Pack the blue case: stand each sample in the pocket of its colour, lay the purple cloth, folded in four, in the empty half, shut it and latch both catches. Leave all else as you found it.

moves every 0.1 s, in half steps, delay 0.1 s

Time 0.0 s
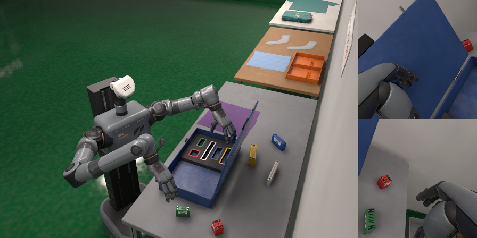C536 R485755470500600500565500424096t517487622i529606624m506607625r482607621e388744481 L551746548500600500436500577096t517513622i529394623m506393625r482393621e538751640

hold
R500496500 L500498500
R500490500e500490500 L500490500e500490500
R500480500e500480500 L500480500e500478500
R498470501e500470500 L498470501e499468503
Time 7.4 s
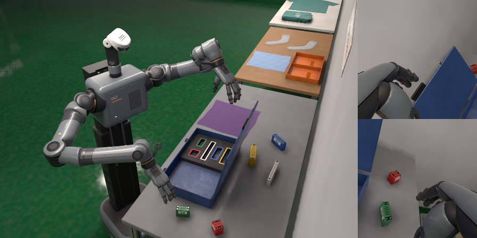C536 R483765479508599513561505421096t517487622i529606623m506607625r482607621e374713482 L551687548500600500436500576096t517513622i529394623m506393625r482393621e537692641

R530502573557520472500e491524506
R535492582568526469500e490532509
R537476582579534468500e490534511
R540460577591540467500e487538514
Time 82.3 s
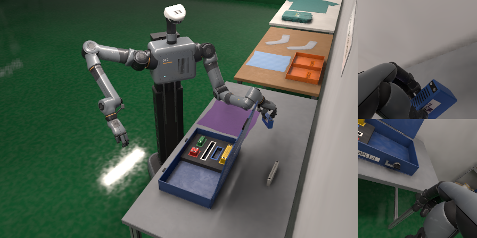C536 R418775572500600500555500416044t517516623i526577625m506577624r487540567e373676659 L631774626506598518402509483022t516473623i525434624m506434624r487458557e568765685

L422500515502514501500
L414500506502516501500
L399500499502518501500
L393498487500520500500
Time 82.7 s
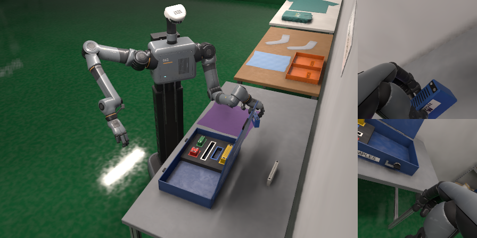C536 R418775572500600500555500416044t517516623i526577625m506577624r487540567e373676659 L615775629507598517401508494022t516473623i525434624m506434624r487458557e558771693

L394498472500522500500
L401498457502522501500
L407498444502522501500e475496477
L413498433500520500500e481492467
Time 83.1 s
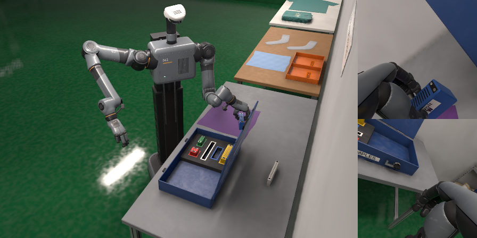C536 R418775572500600500555500416044t517516623i526577625m506577624r487540567e373676659 L590774622510598516401509511022t516473623i525434624m506434624r487458557e549773694

L419498425500520500500e485488458
L425496420499520502500e496482451
L428496417499520502500e505478445
L431498417499520502500e505474443
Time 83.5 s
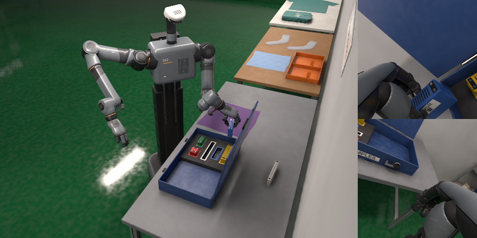C536 R418775572500600500555500416044t517516623i526577625m506577624r487540567e373676659 L573774605513598515404509526022t516473623i525434624m506434624r487458557e546770686

L432498415499518502500e506470441
L434500416499518502500e506466441
L438508420499518502500e510464446
L453528437499514502500e504474463
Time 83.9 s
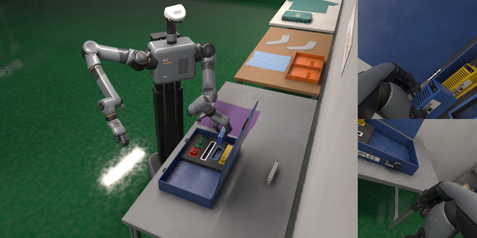C536 R418775572500600500555500416044t517516623i526577625m506577624r487540567e373676659 L558774587515598513409509539022t516473623i525434624m506434624r487458557e548764673

L472546458499508502500
L487554474
L496550486
L498530496
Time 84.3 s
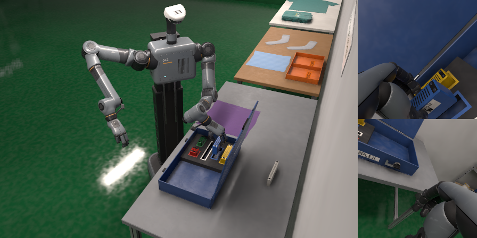C536 R418775572500600500555500416044t517516623i526577625m506577624r487540567e373676659 L553784578515598512411508544022t516473623i525434624m506434624r487458557e547760667

L500510500
hold
hold
L500500503501500498500
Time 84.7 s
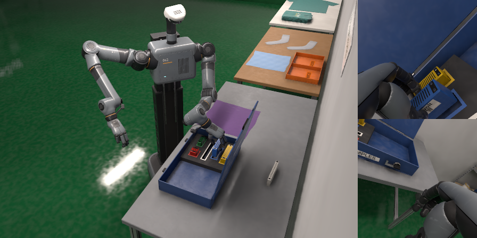C536 R418775572500600500555500416044t517516623i526577625m506577624r487540567e373676659 L553787578515598512411508544022t516473623i525434624m506434624r487458557e547760668

L501504506
hold
hold
L500504500
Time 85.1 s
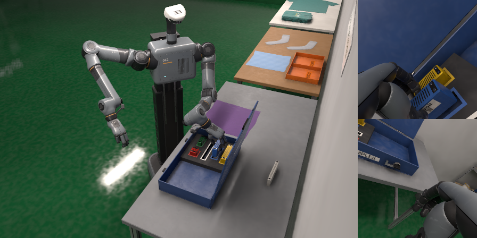C536 R418775572500600500555500416044t517516623i526577625m506577624r487540567e373676659 L553787578516598512411509544022t516473623i525434624m506434624r487458557e547761668

L500512500
L499514502
L499514502
L500518500
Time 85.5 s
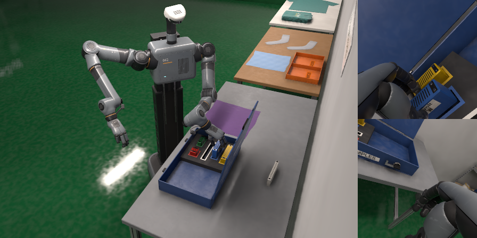C536 R418775572500600500555500416044t517516623i526577625m506577624r487540567e373676659 L553790578516598512411509544022t516473623i525434624m506434624r487458557e547761669

L500524500
L500526500
L500524500
L500516500
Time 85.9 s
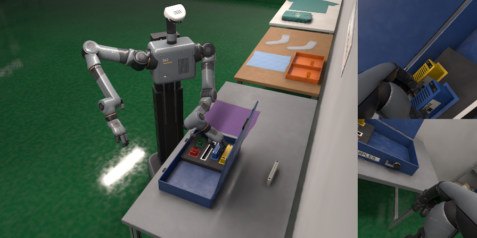C536 R418775572500600500555500416044t517516623i526577625m506577624r487540567e373676659 L553795578516598513411509544022t516473623i525434624m506434624r487458557e546762670

hold
hold
hold
Lt502488497i500507499m500506498
Lt500499500i500501500m500501500
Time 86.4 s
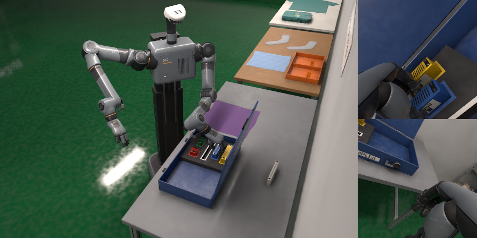C536 R418775572500600500555500416044t517516623i526577625m506577624r487540567e373676659 L553797578516598512411509544022t516473623i525434624m506434624r487458557e546762670

Lt500501500i500499500m500499500
Lt500501500i500498500m500498500
Lt500501500i500498500m500498500
Lt500502500i500497500m500497500
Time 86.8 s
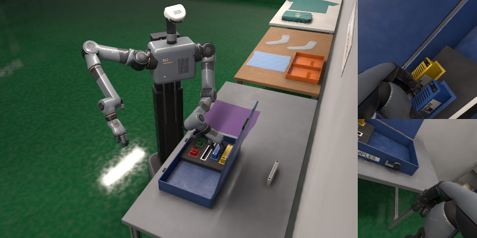C536 R418775572500600500555500416044t517516623i526577625m506577624r487540567e373676659 L553797578516598512411509544026t516475623i525432625m506432625r487458557e546762670

Lt500507500i501493500m500492500r500501504
Lm500491500r500502506
Lm500491500r500502507
L502502501m500493500r500501506
Lm500494500r500500504
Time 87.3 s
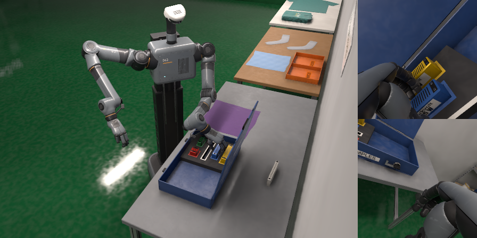C536 R418775572500600500555500416044t517516623i526577625m506577624r487540567e373676659 L552797578516598512411509544039t516481623i526426625m506427624r487460561e546762670

L503502500
L503492500
L503476500
L503452500m500498501
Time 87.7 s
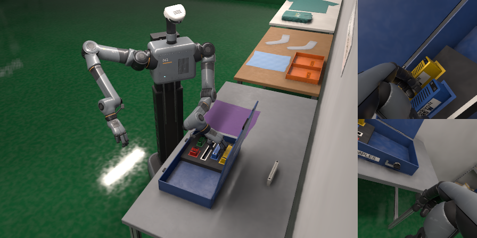C536 R418775572500600500555500416044t517516623i526577625m506577624r487540567e373676659 L552796578516598512411509544042t516482623i526425625m506422624r487460566e546762670

L502434501m500502500
L513430518495500503500t500499500m500504500
L537440547487500507500t501495500i500502500m500501500e535526543
L556460570480502509500t500499500i500500499m500502500
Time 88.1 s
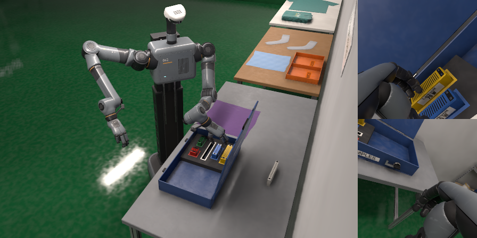C536 R418775572500600500555500416044t517516623i526577625m506577624r487540567e373676659 L554783579515598511411508544042t516482623i526425625m506422624r487460566e547762670

L568476582477502513500i500499500m500502500
L574488584476502514500i500499500e547538609
L576494584473502514500t500501500e547528617
L581496572472502516500e536518615
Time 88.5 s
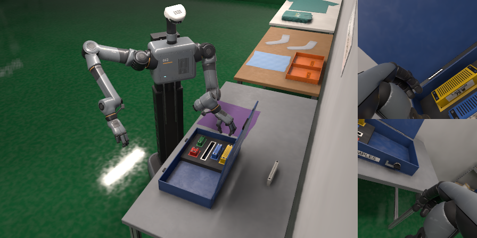C536 R418775572500600500555500416044t517516623i526577625m506577624r487540567e373676659 L567777596506600493411508544040t517481623i526425625m506424624r487460566e557770690

L592498558472502516500
L598500537472502516500
L600504513473500514500
L592506494477500513500
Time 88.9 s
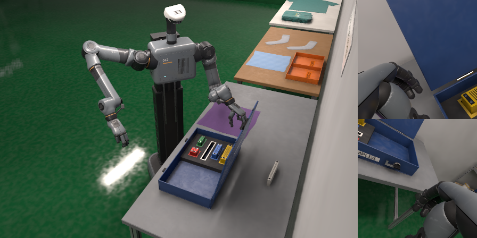C536 R418775572500600500555500416044t517516623i526577625m506577624r487540567e373676659 L586776608493596472410507544040t517481623i526425625m506425624r487460566e562773713

L576508481483500509500
L569510471484502508500
L576514459483502509500
L584518449480500512500e531488471
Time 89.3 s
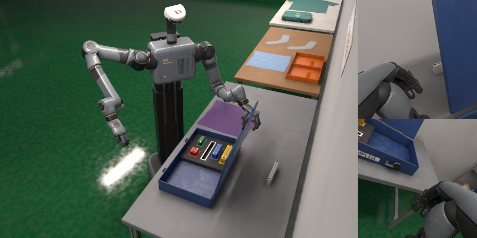C536 R418775572500600500555500416044t517516623i526577625m506577624r487540567e373676659 L603778604485590458410506544040t517481623i526425625m506425624r487460566e566772715

L586520440477500513500
L584522434477502513500
L579524427478502511500
L571526424478500511500
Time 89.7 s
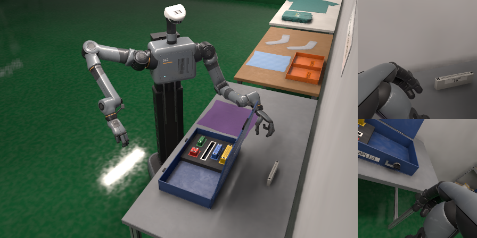C536 R418775572500600500555500416044t517516623i526577625m506577624r487540567e373676659 L619781593478581446410505544040t517482623i526425625m506425624r487460566e573769707

L564530420480500512500
L556532420481500511500
L544536420484500508500
L520540429488500506500
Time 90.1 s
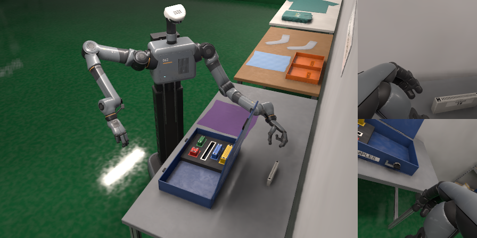C536 R418775572500600500555500416044t517516623i526577625m506577624r487540567e373676659 L636787574469568434411503545040t517482623i526425625m506425624r487460566e579763693

L497538446
L486528466
L487514484
L495504496
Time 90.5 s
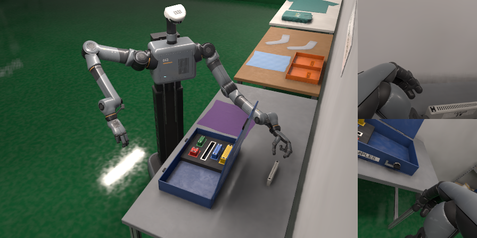C536 R418775572500600500555500416044t517516623i526577625m506577624r487540567e373676659 L638794563467564430411504545040t517482623i526425625m506425624r487460566e580757681

hold
hold
hold
hold
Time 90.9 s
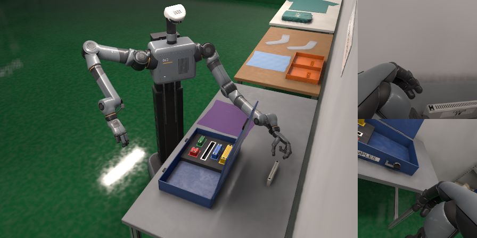C536 R418775572500600500555500416044t517516623i526577625m506577624r487540567e373676659 L637795562468564430411504545040t517482623i526425625m506425624r487460566e580757680

L498500499
hold
hold
hold
L493514487t500499500
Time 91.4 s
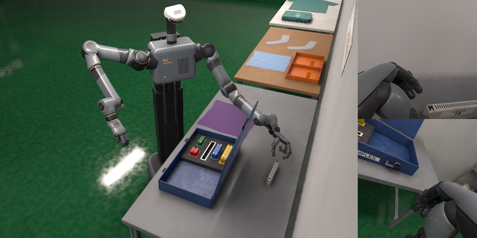C536 R418775572500600500555500416044t517516623i526577625m506577624r487540567e373676659 L637795562468564430411504545040t517482623i526425625m506425624r487460566e580757680

L486526473500502500500t501493499i500503499m500503499r500500499
L482530468t500498500i500502500m500502500r500500501
L484528469t500494500i500503500m500503500r500500501
L486526473t501487497i499507499m500507498r500500498
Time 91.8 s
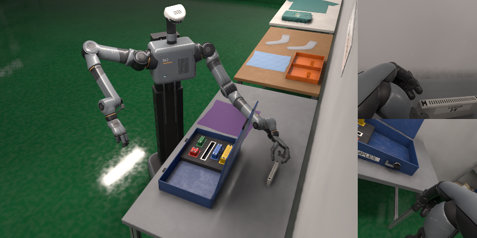C536 R418775572500600500555500416044t517516623i526577625m506577624r487540567e373676659 L634800557467564430411504546034t517478623i526427624m506427624r487460566e579754675

L491520480t500499500i500501500m500501500r500499500
L494510488t500505501m500499501r500500501
L498502496
hold
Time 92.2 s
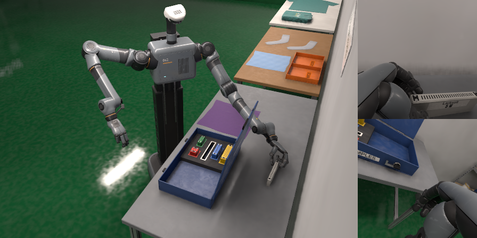C536 R418775572500600500555500416044t517516623i526577625m506577624r487540567e373676659 L632803553467564430411504545031t517476623i526429624m506429624r487460567e578750668

L502500501502500501500t500497500i500501500m500503500
L500500500t500494500i500504500m500505500
Lm500505500
Lt500495500i500504500m500505500
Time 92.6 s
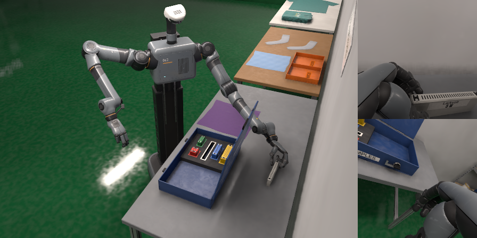C536 R418775572500600500555500416044t517516623i526577625m506577624r487540567e373676659 L632803553467564431411503546027t517474624i526431624m506432625r487460567e578750668

Lt500496500i500504500m500505500
Lt500496500i500504500m500505500
Lt500496500i500504500m500505500
Lt499500500i500504500m500506500
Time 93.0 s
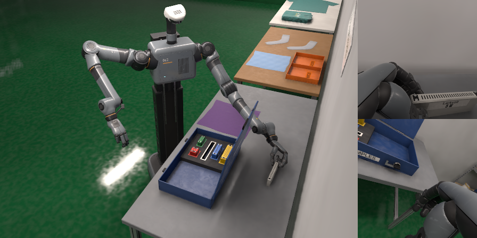C536 R418775572500600500555500416044t517516623i526577625m506577624r487540567e373676659 L632803553467564431411503545017t517470624i525435624m506437625r487460567e578750668

Li500504500m500500499
Li500504500
Li500504500m500499499
Lt501493498i500501499m500504499r500500499
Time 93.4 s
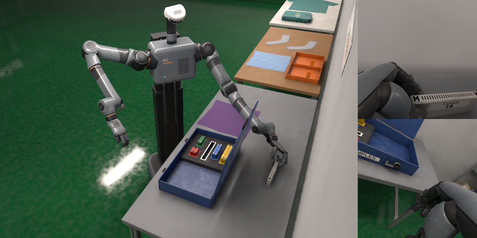C536 R418775572500600500555500416044t517516623i526577625m506577624r487540567e373676659 L632803553467564431411503545016t516471624i525439625m506438624r487460567e578750668

Lt502483495i500506498m500509498r500500497
Lt503474491i499510496m500512495
L500498503t503474490i499512495m500513494r500500497
L508494516r500500497
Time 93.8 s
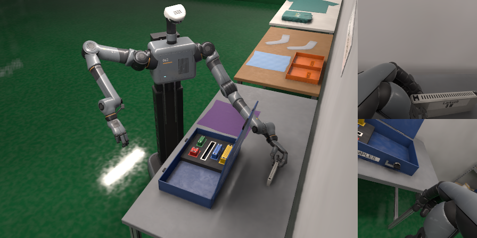C536 R418775572500600500555500416044t517516623i526577625m506577624r487540567e373676659 L632803553467564431411503546012t517468623i525439624m506440624r487460565e578750668

L517490534r500500497
L529492556i499512496r500500497
L535494571r500500497
L537498578
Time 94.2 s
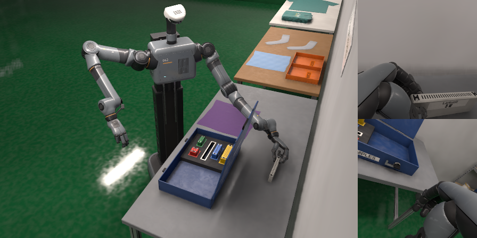C536 R418775572500600500555500416044t517516623i526577625m506577624r487540567e373676659 L637802562467565431411503545012t517468623i525439624m506440624r487460561e579755676

L537498578r500499497
L537500578
L537498575
L539498577i499513495r500499499
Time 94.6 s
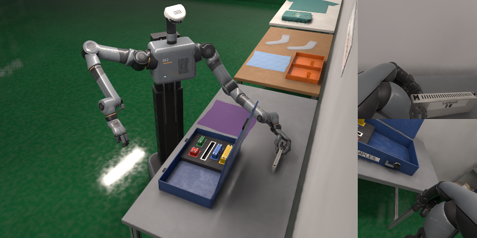C536 R418775572500600500555500416044t517516623i526577625m506577624r487540567e373676659 L645802579467564431411503545012t517468623i525439624m506440624r487459558e583760692

L540498578
L539500580e527492565
L537500578
L535500574
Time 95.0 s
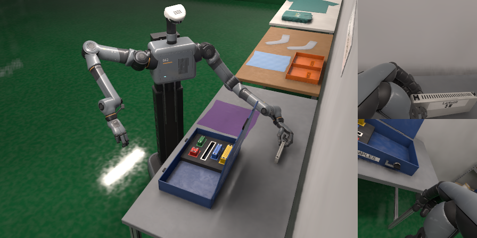C536 R418775572500600500555500416044t517516623i526577625m506577624r487540567e373676659 L653802596467564431411503545012t517468623i525439624m506440624r487458557e588759706

L535500569
L526504551
L515510530t502482494i499510497m500510496r500499500
L506508512t500494498i500503499m500503499r500499500
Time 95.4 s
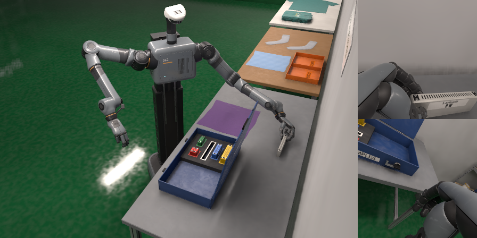C536 R418775572500600500555500416044t517516623i526577625m506577624r487540567e373676659 L659803609467564431411503545012t517468623i525439624m506440624r487458557e591757716

Lt500501500i500499500m500499500r500501500
Lt500501500i500498500m500499500r500501500
Lt500501500i500498500m500498500
L500500500t500501500i500497500m500498500
Lt500505500i501495500m500494500r500500501
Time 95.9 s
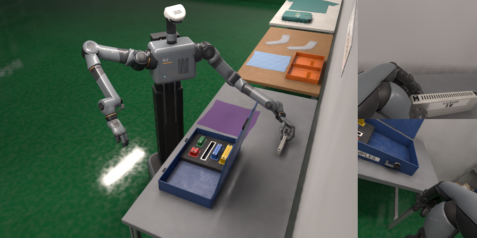C536 R418775572500600500555500416044t517516623i526577625m506577624r487540567e373676659 L660803610467564431411503545017t517471623i525437624m506438625r487458557e592757716

Lt500509500i501492500m500491500r500501505
Lt500507500r500502506
Lr500502506
Li500498500r500500505
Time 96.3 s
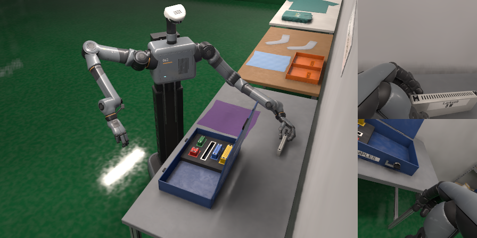C536 R418775572500600500555500416044t517516623i526577625m506577624r487540567e373676659 L660803610467564431411503545032t516478623i526430624m506429625r487459561e592757716

hold
L500496500t500502500i500497500m500498500
L502478504t500503500i500497500m500497500r500500501
L502458507502500497500
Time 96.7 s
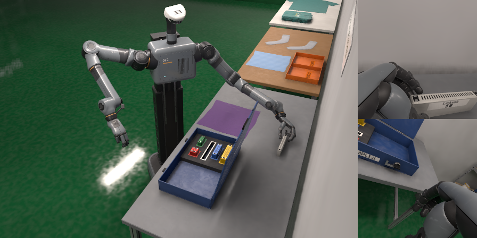C536 R418775572500600500555500416044t517516623i526577625m506577624r487540567e373676659 L660803610467564431411503545035t516479623i526428624m506428625r487460566e592757716

L497450500512500492500
L493454489521500486500
L488468480527500483500
L487480474529500482500
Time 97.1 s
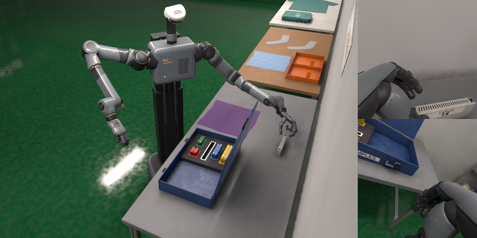C536 R418775572500600500555500416044t517516623i526577625m506577624r487540567e373676659 L659794610471572437411504546040t516481623i526425624m506425625r487460566e593756719

L486488473531500481500
L487490474531500481500
L484490475531500481500
L484490475531498481500
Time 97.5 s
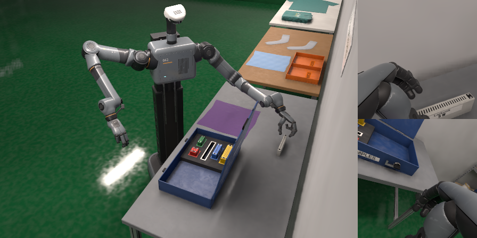C536 R418775572500600500555500416044t517516623i526577625m506577624r487540567e373676659 L657791605482587455412506547040t516482623i526425624m506425625r487460566e594755713

L484490475531498481500
L486490473531500481500
L486492473531500481500
L486492476529500480500
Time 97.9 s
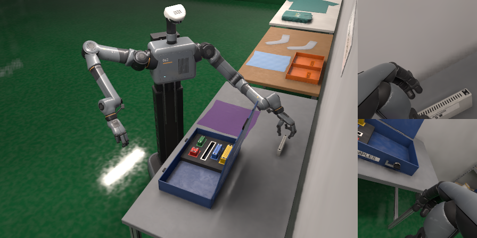C536 R418775572500600500555500416044t517516623i526577625m506577624r487540567e373676659 L654790600495597476412507548040t516482623i526425624m506425625r487460566e595753704

R500500500 L488494480524500483500
L491494485519500489500
hold
L497500498
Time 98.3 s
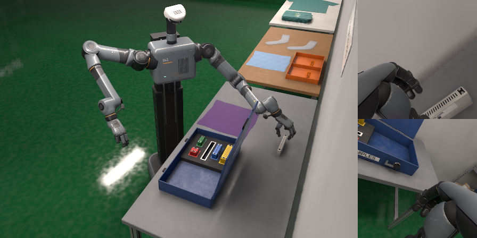C536 R418775572500600500555500416044t517516623i526577625m506577624r487540567e373676659 L652788596507600495413509549040t516482623i526425624m506425625r487460566e596750696

L500500500500500500500
hold
L500500500
hold
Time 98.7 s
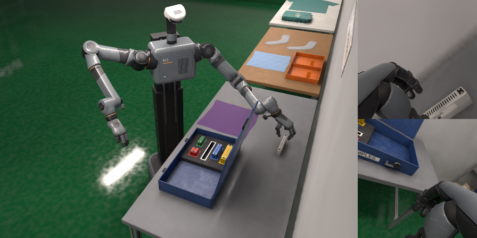C536 R418775572500600500555500416044t517516623i526577625m506577624r487540567e373676659 L652788596507600496413508549040t516482623i526425624m506425625r487460566e596750695

L500510500t500495500i500504500m500504500
L500524500500498500500t501493499i500502500m500503499
L498538499500496500500t500498500m500502500e494504498
L498542499498496499500t500497500i500501500m500502500
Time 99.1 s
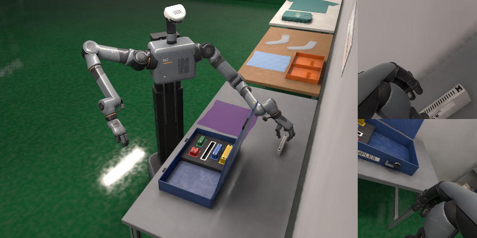C536 R418775572500600500555500416044t517516623i526577625m506577624r487540567e373676659 L652792596507600496413508548032t517477623i526428624m506428624r487460566e595751695

L500540500t501490498i500505499m500506499r500500498
L500536500t500499500i500501500m500501500r500500501
L500524500t501492499i500505500m500504499r500500499
Lt500506502i500499501m500498501r500500501
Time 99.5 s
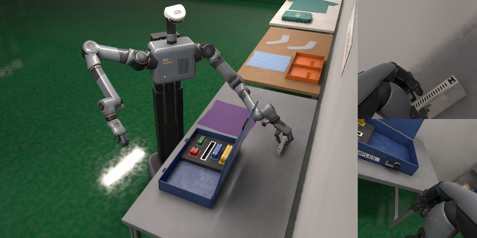C536 R418775572500600500555500416044t517516623i526577625m506577624r487540567e373676659 L652800596508600496412509547025t517472622i526430624m506431624r487460566e593752694

Lt500505501
Lt499502501i500501500m500501501
L500500500t500495500i500505500m500505500
Lt500494500
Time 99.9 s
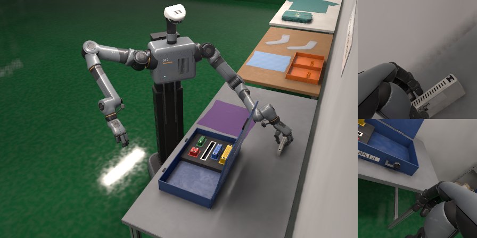C536 R418775572500600500555500416044t517516623i526577625m506577624r487540567e373676659 L652801596508600496412509547029t517476624i526430625m506431625r487460566e593752694

Lt500495500i500505500m500506500
Lt500495500i500505500m500505500
Li500505500m500505500
Lt500500499i500505500m500500499
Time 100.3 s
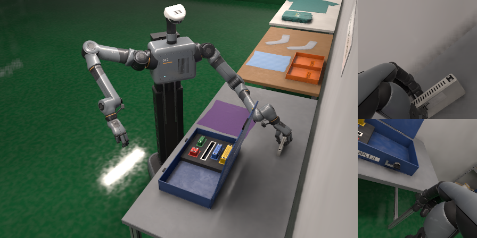C536 R418775572500600500555500416044t517516623i526577625m506577624r487540567e373676659 L652801596508600496412509547016t517470624i525437625m506438625r487460566e593752694

Lt500494498i500502499m500503498
Lt501484495i500506498m500507497r500500498
Lt503474491i499510496m500512496r500500497
L500494500t503473490i499512496m500513495
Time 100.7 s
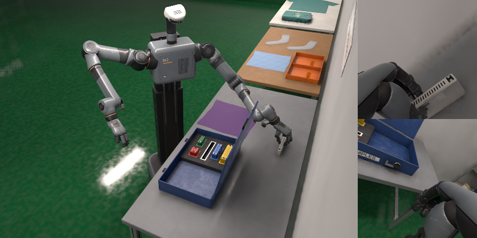C536 R418775572500600500555500416044t517516623i526577625m506577624r487540567e373676659 L652801596508600496412509547013t516469623i525439625m506438624r487460565e593752694

L500472500i499513495r500500497
L502444501r500500497
L501418511
L503406525r500500497
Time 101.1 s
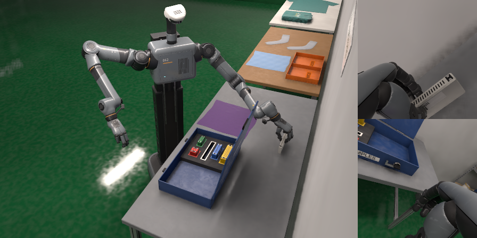C536 R418775572500600500555500416044t517516623i526577625m506577624r487540567e373676659 L652793596508600496412509547012t516468623i525439624m506439625r487460562e594751694

L509422556
L514450588502498501500e522494579
L518474606r500499498e515496596
L520486610e506496599
